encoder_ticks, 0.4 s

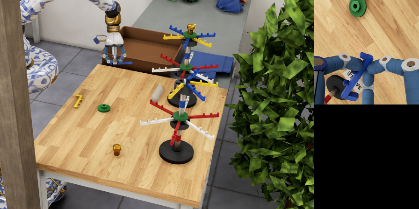R joints 5 40 52 109 120 -66 146, 471 163 156, 19 -33 -93, -32 87 -37, 6, tips 0 -15 132, 7 6 130, -5 6 131. Torso joints 587. Base. Camera 1071 -1540 1132, -19 82 -55, 96 27 7
2108,2506,2636,3287,3416,1292,3712,6,0,-15,132,7,6,130,-5,6,131,587,0,0,2048

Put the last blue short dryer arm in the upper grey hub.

2122,2483,2579,3210,3358,1184,3631,0,0,-4,125,-3,-2,121,5,-4,121,588,0,0,2048
